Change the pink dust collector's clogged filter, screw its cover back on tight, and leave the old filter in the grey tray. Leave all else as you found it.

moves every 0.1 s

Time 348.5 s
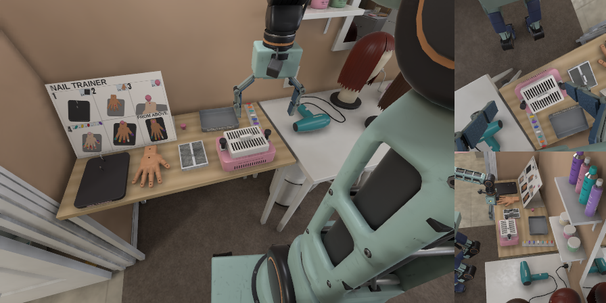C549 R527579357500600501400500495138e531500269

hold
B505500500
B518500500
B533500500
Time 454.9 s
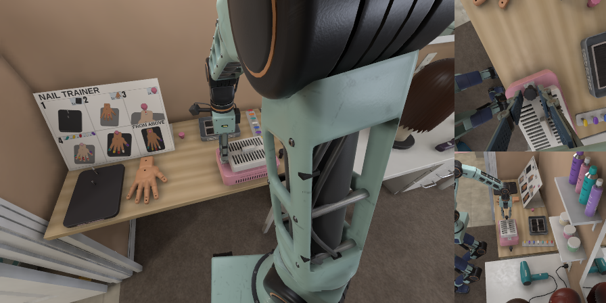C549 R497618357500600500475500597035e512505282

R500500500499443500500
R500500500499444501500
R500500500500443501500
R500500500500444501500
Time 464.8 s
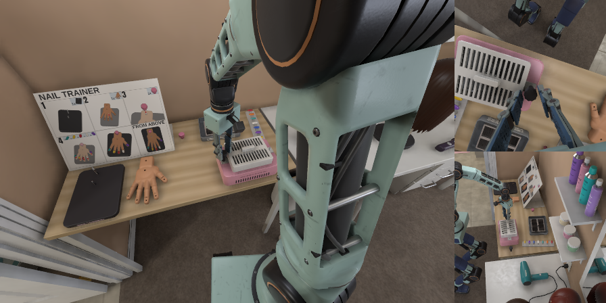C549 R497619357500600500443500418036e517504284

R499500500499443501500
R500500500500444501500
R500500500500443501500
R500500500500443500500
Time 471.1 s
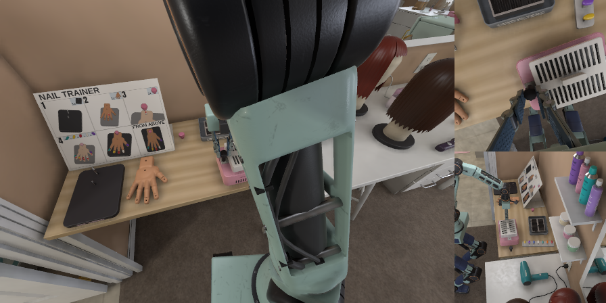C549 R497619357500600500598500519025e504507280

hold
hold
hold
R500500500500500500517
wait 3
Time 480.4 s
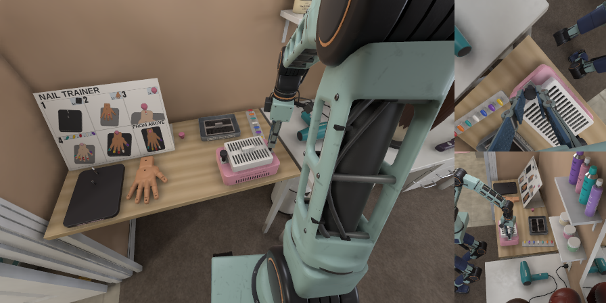C548 R542617370500600501469501405025e530506293

R500503500499558500500
R500503500499559500500
R500503500500558500500
R500503500500558499500
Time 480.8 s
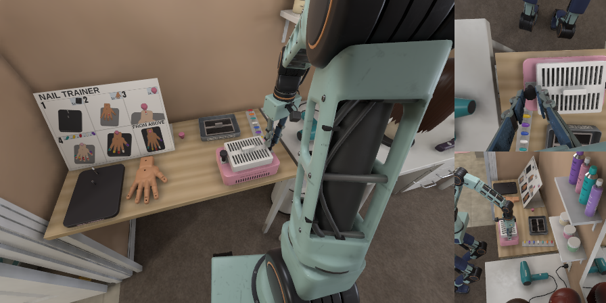C548 R542617370500600501408500462025e528506293

R500503500499558500500
R500502500499559500500
R500502500500559499500
R500502500500558499500e488501502
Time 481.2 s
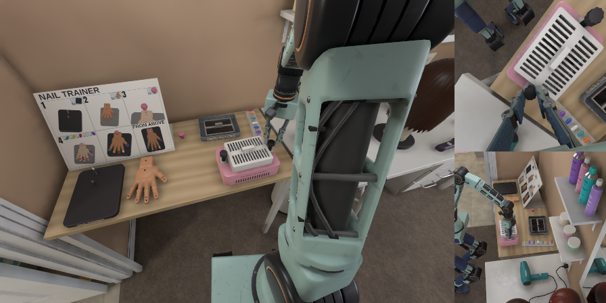C548 R542617370500600500411500545025e525507294

R500502500500559499500
R500502500500559499500
R500502500500558500500
R500502500499558500500
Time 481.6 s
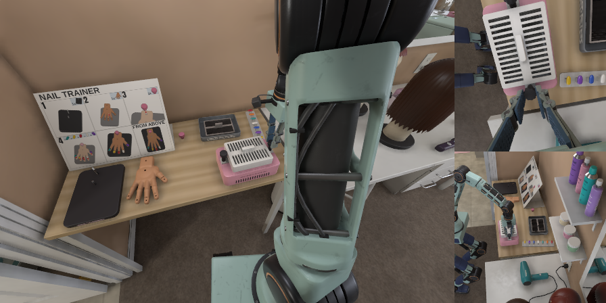C548 R542618370500600501477499597025e520507295

R500501500499558500500
R499501500500558499500
R499501500500558499500e483505503
R500501500500558499500
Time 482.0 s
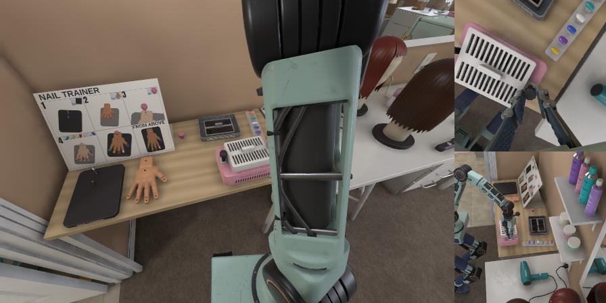C549 R542618370500600500560500580025e515509296

R500501500500557500500
R500501500500557500500
R500501500499558499500
R500501500499557499500
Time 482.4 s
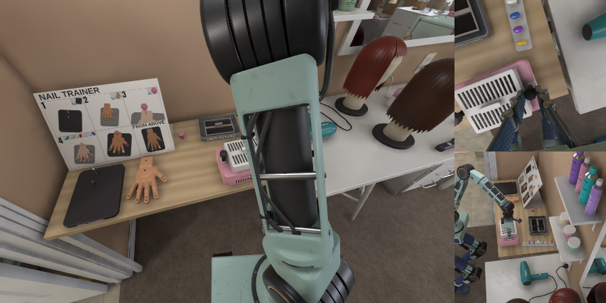C549 R542618370499600500600501507025e508511297

R500501500500556499500e472514508
R500501500500545499500e466518510
R500501500500531499510e468520511
R500500500499516499500
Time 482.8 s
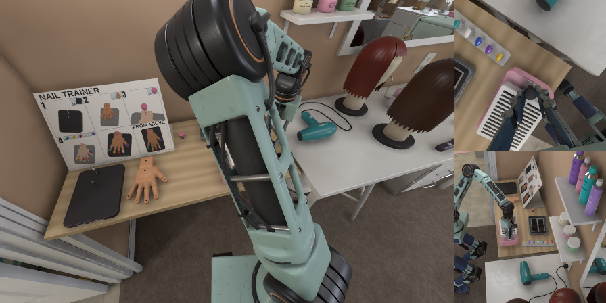C549 R542618370499600501587501450028e496518301

hold
hold
hold
hold
R500500500500483500500e495504501
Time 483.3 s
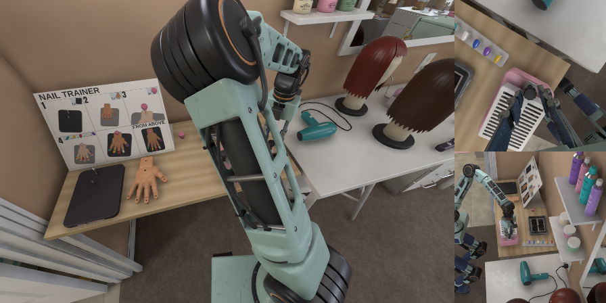C549 R542618370500600500586500449036e494519302

R500500500500466500500
R500501500500454500500
R501500500500447501500
R500500500500444501500
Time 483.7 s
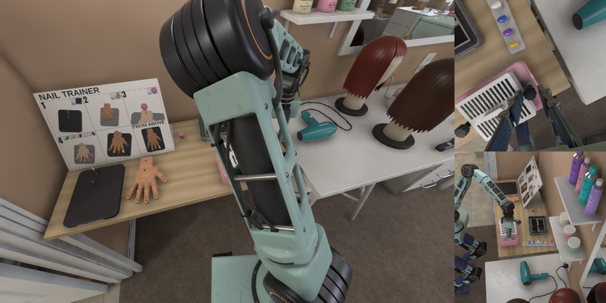C549 R542618370500600500599500510036e499516300

R499499500501443501500
R500499500501443501500
R500500500500443500500
R500500500500443500500
